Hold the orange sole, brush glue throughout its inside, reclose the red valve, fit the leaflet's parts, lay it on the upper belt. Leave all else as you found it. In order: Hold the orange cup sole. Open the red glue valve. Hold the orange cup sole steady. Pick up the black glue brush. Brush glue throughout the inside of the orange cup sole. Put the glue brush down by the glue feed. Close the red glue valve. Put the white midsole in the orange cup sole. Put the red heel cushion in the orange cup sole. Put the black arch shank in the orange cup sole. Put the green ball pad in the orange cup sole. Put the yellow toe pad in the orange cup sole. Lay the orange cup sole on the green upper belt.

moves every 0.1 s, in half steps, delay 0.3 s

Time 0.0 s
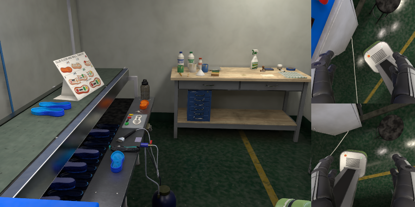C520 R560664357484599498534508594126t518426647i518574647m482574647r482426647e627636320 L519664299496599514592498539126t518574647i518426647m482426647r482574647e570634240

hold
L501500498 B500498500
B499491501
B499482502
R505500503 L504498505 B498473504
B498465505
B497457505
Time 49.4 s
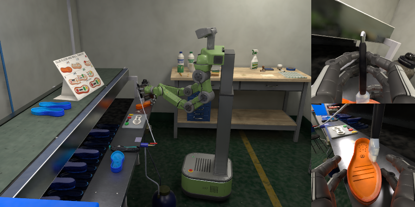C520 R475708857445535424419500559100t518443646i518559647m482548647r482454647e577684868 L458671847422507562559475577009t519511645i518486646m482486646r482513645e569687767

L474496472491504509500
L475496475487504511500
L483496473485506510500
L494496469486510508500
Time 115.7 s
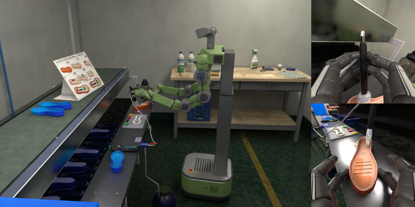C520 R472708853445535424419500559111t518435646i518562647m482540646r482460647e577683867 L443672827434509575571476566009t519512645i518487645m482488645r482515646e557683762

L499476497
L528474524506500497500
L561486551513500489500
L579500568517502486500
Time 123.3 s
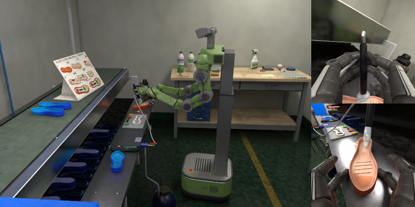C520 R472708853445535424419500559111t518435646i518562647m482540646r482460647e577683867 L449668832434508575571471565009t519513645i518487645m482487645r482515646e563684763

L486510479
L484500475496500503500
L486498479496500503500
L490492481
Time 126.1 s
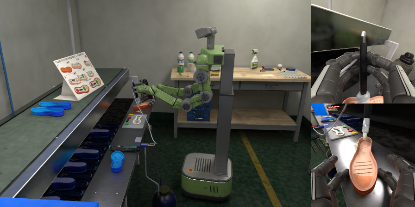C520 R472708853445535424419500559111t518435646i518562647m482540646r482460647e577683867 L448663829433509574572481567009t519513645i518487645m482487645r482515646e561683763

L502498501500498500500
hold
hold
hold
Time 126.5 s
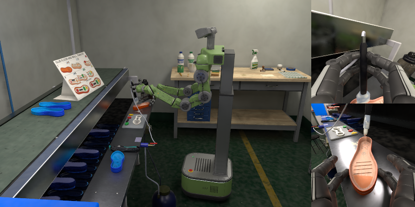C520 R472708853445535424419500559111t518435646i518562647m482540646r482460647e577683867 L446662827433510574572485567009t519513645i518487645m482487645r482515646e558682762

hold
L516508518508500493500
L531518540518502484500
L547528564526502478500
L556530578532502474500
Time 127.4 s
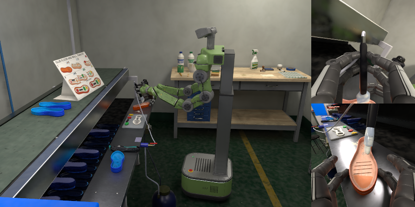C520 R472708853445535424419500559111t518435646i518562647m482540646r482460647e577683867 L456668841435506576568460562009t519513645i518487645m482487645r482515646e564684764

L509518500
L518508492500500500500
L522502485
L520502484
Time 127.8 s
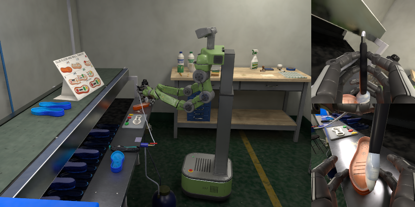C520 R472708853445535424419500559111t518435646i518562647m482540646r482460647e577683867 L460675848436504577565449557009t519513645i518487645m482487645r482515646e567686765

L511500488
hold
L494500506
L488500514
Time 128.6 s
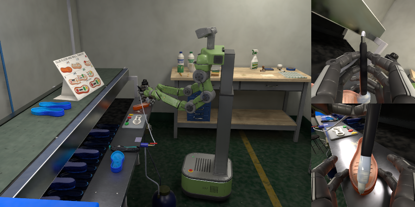C520 R472708853445535424419500559111t518435646i518562647m482540646r482460647e577683867 L462676847436504577565449557009t519513646i518487645m482488645r482515646e570687764

L522498485
L520500484
hold
L503500499
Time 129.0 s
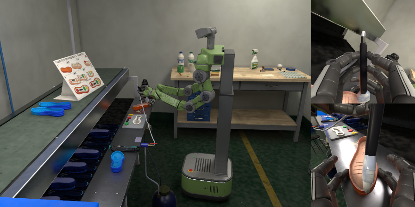C520 R472708853445535424419500559111t518435646i518562647m482540646r482460647e577683867 L462675847436504577565449557009t519513645i518488645m482487646r482515646e569686764

L493500510
L488500514
L484500512
L487498507
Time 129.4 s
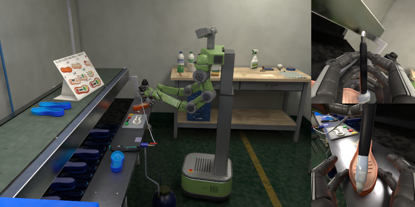C520 R472708853445535424419500559111t518435646i518562647m482540646r482460647e577683867 L463675846436504576565449557009t519513645i518487645m482487646r482515646e571687763

L500498500
L515498492
L521498486
L518500483
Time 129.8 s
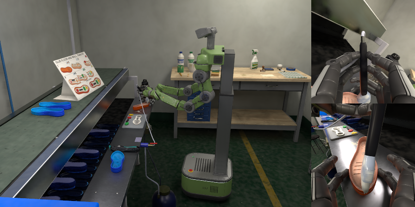C520 R472708853445535424419500559111t518435646i518562647m482540646r482460647e576683867 L460676848436505577564449557009t519513646i518487645m482488645r482515646e568686764

L508500481
L499498481
L491486484
L485470485496500503500
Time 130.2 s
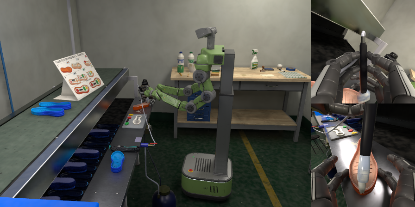C520 R472708853445535424419500559111t518435646i518562647m482540646r482460647e577683867 L464675845436504576564449557009t519513645i518487645m482487646r482515646e571687763

L471460473487500511500
L457458458478500520500
L445460445471498523500
L445462443471498525500
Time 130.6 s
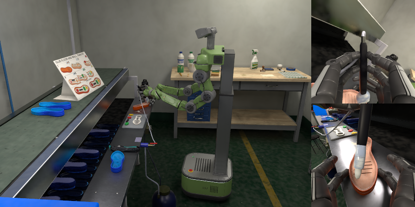C520 R472708853445535424419500559111t518435646i518562647m482540646r482460647e577683867 L461672842436505576565451558009t519513646i518488645m482487646r482515646e570686762

L453468449473498524500
L464474462478498520500
L482484479
L493492492495500504500
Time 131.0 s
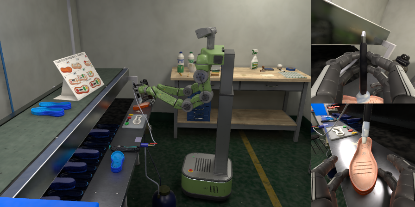C520 R472708853445535424419500559111t518435646i518562647m482540646r482460647e577683867 L450665831434509575571475566009t519513646i518488645m482487646r482515646e563683763

hold
L503498499
hold
hold
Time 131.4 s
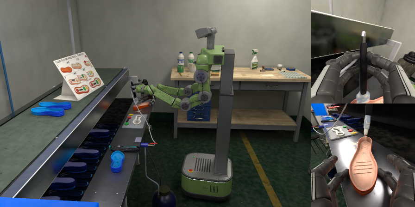C520 R472708853445535424419500559111t518435646i518562647m482540646r482460647e577683867 L446662827433510574572485567009t519513646i518488645m482487646r482515646e558682763

Rm500499500r500501500 L506472494497498496500
L510454485492498493500
Rm500501500r500499500 L524474456482496483500
Rt500499500i500501500 L536518426468494471500
Rt500497500i500503500m500501500r500499500 L542538409460490465500
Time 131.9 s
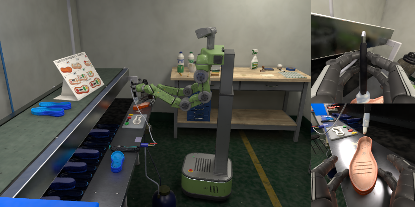C520 R472708853445535424419500559111t518435646i518562647m482541646r482459647e577683867 L446659827433512573572485568009t519513646i518488645m482487646r482515646e558681763

Rt500496500i500504500m500502500r500498500 L542542409458490464500
Rt500496499i500505500m500505500r500495500 L542544411459492462500
R502496501t500499500i500506500m500514500r500487500 L542546411459492462500
R512480511t500504500i500503500m500517500r500483500 L542546409457492463500e491472495
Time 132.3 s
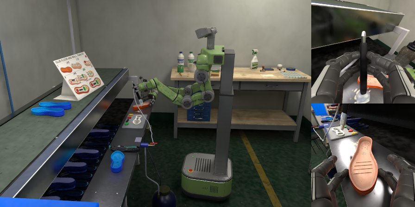C520 R472708853445535424419500559115t518433646i518564647m482543646r482458647e577683867 L454663812434540564565488575009t519513646i518488645m482487646r482515646e561676760

R527462522t500507501i500499500m500513500 L542546409458494464500e481484494
R538452530501500498500t500507501i500497500e510494503 L539542407461500467500e477488492
R545452534505500496500t500504500i500496500e509502505 L538542405464508469500e479488489
R554456539513502489500t500502500i500496500 L537538402469516474500
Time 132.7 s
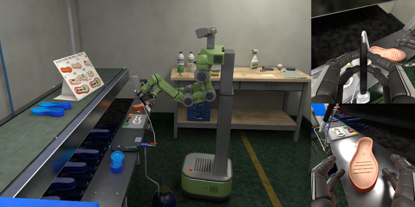C520 R474705854445535424419500559121t518433646i518570647m482557647r482444647e577683867 L462673793446571544558494581009t519513646i518488645m482487646r482515646e562670758

R561464542522504485500i500496500 L536532401472524476500
R566470545528504479500i500496500e513488500 L538530397477532480500e486482476
R566474545531504476500i500497500e504492505 L536526397480536482500e482488474
R563478548535498473500i500498500 L530528395480540482500
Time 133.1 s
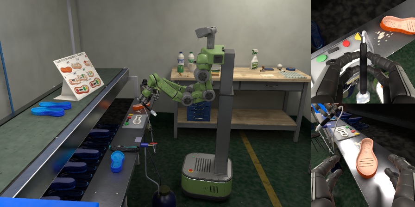C520 R483697862445542428420500560110t518439647i518565647m482560647r482440647e582682867 L470682773463589529563501577009t519513646i518488645m482487646r482515646e559668756

R558482548537490474500 L523526394480542482500
R548486546539474478500 L508526393481548485500
R534490541537460482500 L490524392482554488500
R519492536534452487500e471458516 L468522396482558490500e434470462
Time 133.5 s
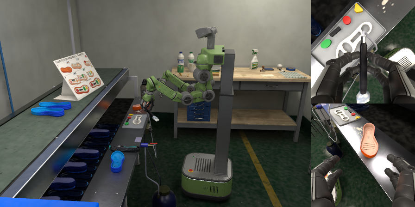C520 R497692872453565440421499561106t518439647i518561647m482560647r482440647e585680868 L477688751481596522582502558009t519513646i518488645m482487646r482515646e556665750

R512496529531448489500 L451520401483562493500
R505498528528446490500 L442516405484562496500
R507496524527444492500 L437514407484564496500
R508496523527444496500 L436512408486564497500
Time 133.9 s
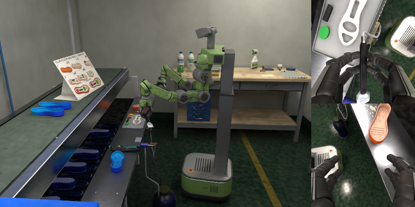C520 R504691880476583450407495537106t518439647i518561647m482560647r482440647e579669871 L474693729497599515597500523009t519513646i518488645m482487646r482515646e547659743

R508498523526446498500 L437514411486562497500
R508500523526446503500 L441522416487558500500
R508500523525446504500 L448530428488552500500
R508500523524446506500 L469544456492534502500
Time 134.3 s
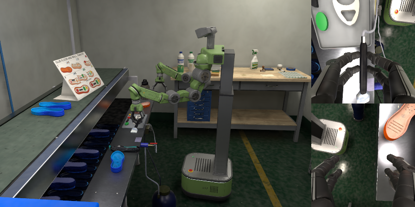C520 R505691886498592461400496497106t518439647i518561647m482560647r482440647e573652872 L461697710506600505597495478009t519513646i518488645m482487646r482515646e529656734

R510498524523444508500 L489552483494514503500
R511500526520444509500 L501550498495504504500
R511500526518444510500 L501534503
R509502525514442508500 L503518504
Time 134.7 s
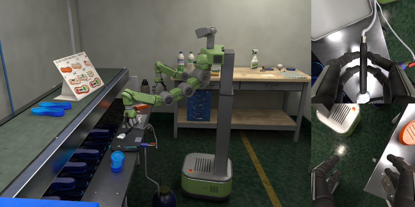C520 R506692891506598479409497458106t518439647i518561647m482560647r482440647e570648871 L452705697509600498586491451009t519513646i518488645m482487646r482515646e517657727

R509502525511442506500 L502506501
R509500525508442507500 L502500501
R511500526504444505500
R510500528504444502500
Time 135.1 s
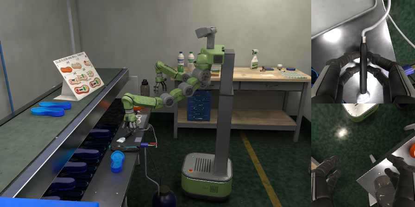C520 R508692896506600493434498425106t518439647i518561647m482560647r482440647e572651869 L452711697507600496586492450009t519513645i518488645m482487646r482515646e518661728

R508500527503442499500
R508500527501442494500
R508500527503442490500
R508500527504442484500
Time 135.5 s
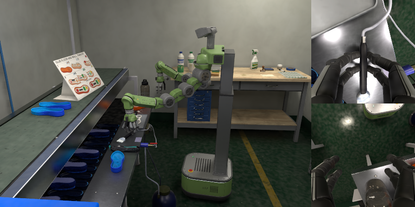C520 R510692902505600498470500405106t518439647i518561647m482560647r482440647e572654870 L452712697507600496586492450009t519513646i518488645m482487646r482515646e518661728

R507502524506444481500
R507500524508446477500
R506500522509448475500
R506500522510448473500
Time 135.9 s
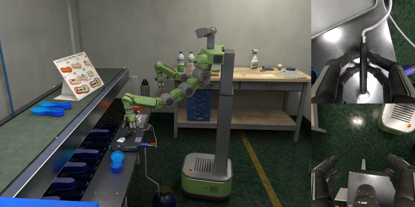C520 R511692908514599503511502401106t518439647i518561647m482560647r482440647e570652872 L452712697507600496586492450009t519513646i518488645m482487646r482515646e518661728

R507502520510450473500
R507500517508458477500
R506500515507468483500
R504500509505482491500
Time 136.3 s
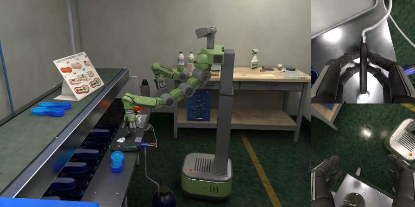C520 R512693913528595517547502412106t518439647i518561647m482560647r482440647e565649871 L452712697507600496586492450009t519513646i518488645m482487646r482515646e519661728

R504500502
hold
hold
hold
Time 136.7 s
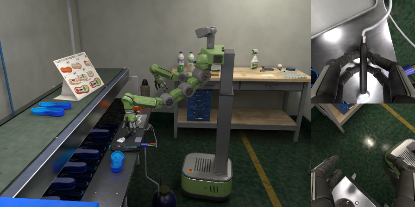C520 R513693915533590527564499423106t518439647i518561647m482560647r482440647e563651870 L452712697507600496586492450009t519513646i518488645m482487646r482515646e519661728

hold
R504500502
L501498503
R504500502
hold
L504496502
hold
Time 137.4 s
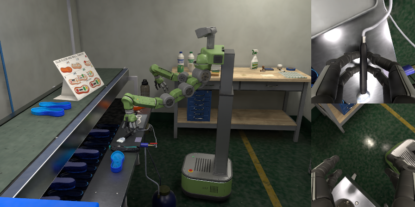C520 R513693915533590527564500423106t518439647i518561647m482560647r482440647e563651870 L452712697507600496586492450009t519513646i518488645m482487646r482515646e518661728

Lt500488495i500518492m500517492r500482492
Lt500499500i500501500m500501500r500499500
Lt500501500i500499500m500499500r500501500
Lt500501500i500499500m500499500r500501500
Lt500502499i500499499m500499499r500502499
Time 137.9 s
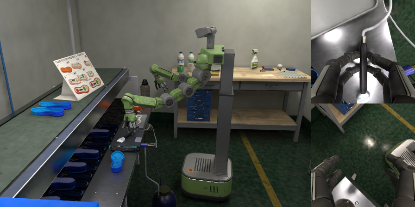C520 R513693915533590527564500423106t518439647i518561647m482560647r482440647e563651870 L452711697507600496586492450010t519513646i518487645m482487646r482515646e518661728

Lt500503500i500498500m500499500r500502500
Lt500509500i500492500m500492500r500508500
Li500492501
Lr500505500
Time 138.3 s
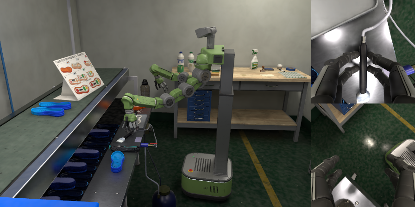C520 R513693916533590527564500423106t518439647i518561647m482560647r482440647e563651870 L452711697507600496586492450015t519516646i518485646m482484646r482517646e518661728

hold
hold
hold
L502490501
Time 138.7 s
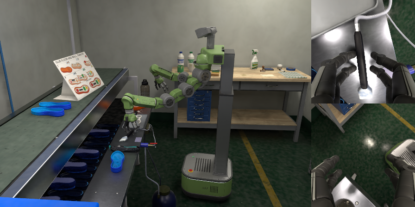C520 R513693915533590527564500423106t518439647i518561647m482560647r482440647e563651870 L452711697507600496586492450031t519524646i518477646m482477646r482524646e518661728

L502474501
L502460501
L504454502
L504454502
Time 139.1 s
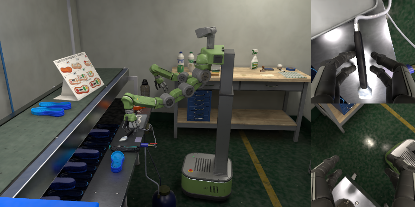C520 R513693915533590527564500423106t518439647i518561647m482560647r482440647e563651870 L452710697507600496586492450031t519524646i518477646m482476646r482524646e518661728

L504458502
L504470502
L504484502
hold
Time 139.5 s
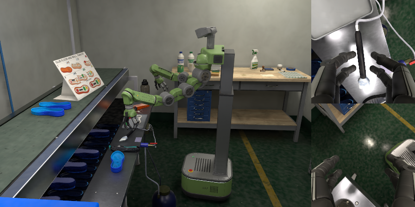C520 R513693915533590527564500423106t518439647i518561647m482560647r482440647e563651870 L452702697507600496586492450031t519524646i518477646m482476646r482524646e518658728

hold
L523496483505492498500t500499500i500503500m500502500r500498500
L547496464512482500500t500497500i500505500m500505500r500496500
L565496447518474501500
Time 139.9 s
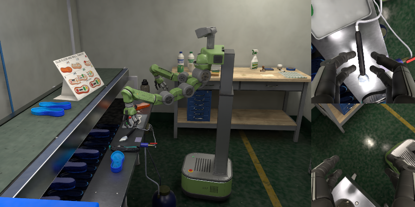C520 R513693915533590527564500423106t518439647i518561647m482560647r482440647e563651870 L452699697507600496586492450031t519524646i518477646m482476646r482524646e517656728

L576496439521470500500t500497500i500505500m500505500r500496500
L581494435521468500500t500497500i500505500m500505500r500496500
L583494436521466500500t500497500i500505500r500496500
L580494437521466500500t500497501i500505500m500505500r500496500
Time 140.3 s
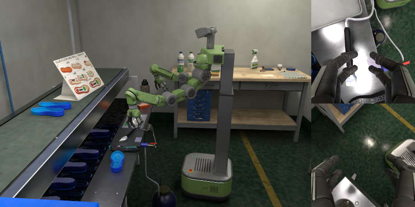C520 R513693916533591527564500423106t518439647i518561647m482560647r482440647e563651870 L461699689507600506592496462024t519521646i518481646m482480646r482521646e522656722

L580494437522468498500t500497501i500505500m500505500r500496500
L582496437522468498500t500496500i500505500m500505500r500496500
L579498438519468499500t500495500i500505500m500505500r500496500
L571512445516472500500t500495500i500505500m500505500r500496500
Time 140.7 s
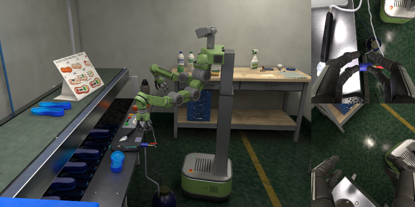C520 R513693915533590527564499423106t518439647i518561647m482560647r482440647e563651870 L478698676503598522599500485015t519518646i518486647m482485646r482516646e532653712

L556528455513478500500t500496500i500505500m500505500r500496500
L534548475509488500500t500495500i500505500m500505500r500496500
L514556492t500495500m500504500r500496500
L504552502t500495500r500496500
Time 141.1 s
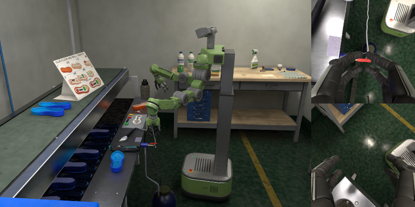C520 R513693915533591527564500423106t518439647i518561647m482560647r482440647e563651870 L492699664497594535600501506004t519512647i518492647m482491647r482512646e542649703

L503542504t500495500r500496500
L503532511498498499500t500498499i500503499m500503499r500498499
L503522515498494499500t500495498i500507497m500507497r500494498
L502510522499486502500
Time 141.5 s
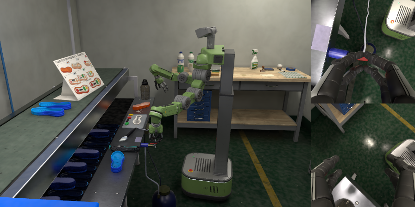C520 R513693915533590527564500423106t518439647i518561647m482560647r482440647e563651870 L495711662496593538600500509000t519508647i518494647m482494647r482508647e544655700

L501502523499478502500r500494498
L499498527502464501500
L495498529502452501500
L493498530502444501500
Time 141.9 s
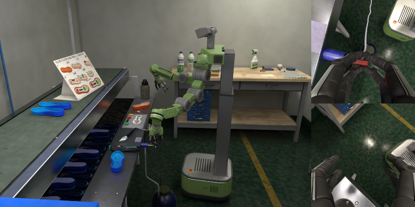C520 R513693915533590527564500423106t518439647i518561647m482560647r482440647e563651870 L495715664494593536599500516000t519507647i518495647m482495647r482507646e546660703

L488498530502442501500t500496498m500506497r500496498
L486498526502440501500
L483498523502440501500i500506497
L480498521504442502500r500496498
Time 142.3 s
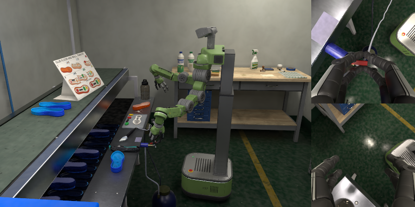C520 R513693915533590527564500423106t518439647i518561647m482560647r482440647e563651870 L494715668482593532588500548000t519507647i518495647m482495647r482507646e551665709

L478498520503442504500t500497498m500505498
L474498518501442503500r500496498
L471498516501442503500
L470498513501452503500m500504498
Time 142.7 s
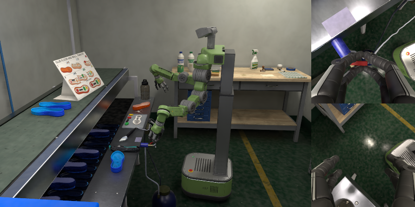C520 R513693915533590527564500423106t518439647i518561647m482560647r482440647e563651870 L492715671471593522561500579000t519507647i518495647m482495646r482507646e556670716

L472496510501464503500i500505498r500496499
L477496508501482503500
Lm500503499r500496499e505452512
L485496506502500505500
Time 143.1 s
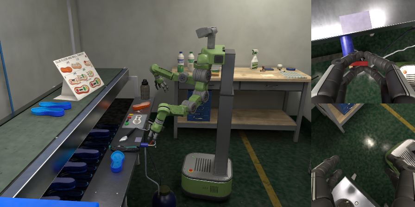C520 R514693915533591527564500423106t518439647i518561647m482560647r482440647e563651870 L488715672466593510528500596000t519507646i518495647m482496646r482508646e558673723

Lt500497498i500504498r500496498
Lm500502499
L494496506t500503499i500498499m500496500r500502499
L506494506t500517501i500482501m500480502r500516501
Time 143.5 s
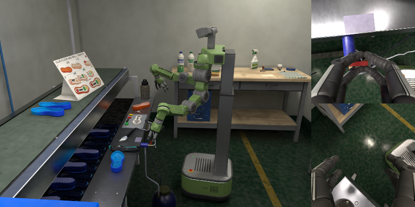C520 R514693915533591527564500423106t518439647i518561647m482560647r482440647e563651870 L488715672465593508522500598000t519507646i518495647m482496645r482509646e558673724

L510482503t500523501i500470501m500469502r500527501
L511464501499500502500t500525501i500471501m500468502r500526501
L507454499m500473500
L504456500i500492499r500507500
